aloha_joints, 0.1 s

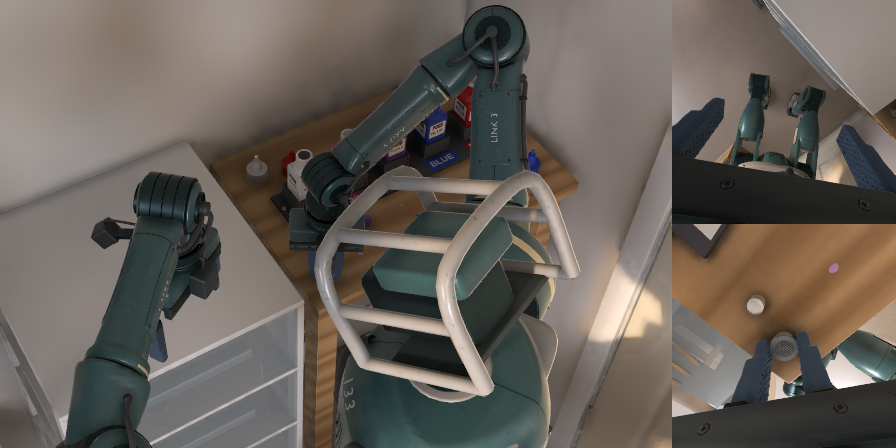R joints -27 130 20 137 -73 57 -57, 308 -258 27, 0 0 -100, -90 -43 1, 25. L joints 137 24 -97 98 -46 97 -106, 348 58 274, 0 0 -100, 0 -100 0, 110. Torso joints 266. Base. Camera -120 653 1336, 27 -59 -77, -89 -45 3
[2.390, 0.422, -1.692, 1.706, -0.804, 1.694, -1.856, 1.00, -0.472, 2.262, 0.353, 2.390, -1.268, 1.001, -1.003, 0.23, 0.266, 0.000, 0.000, 0.000]

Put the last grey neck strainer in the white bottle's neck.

[2.390, 0.422, -1.692, 1.705, -0.804, 1.694, -1.857, 1.00, -0.463, 2.260, 0.355, 2.390, -1.259, 1.009, -1.008, 0.20, 0.266, 0.000, 0.000, 0.000]
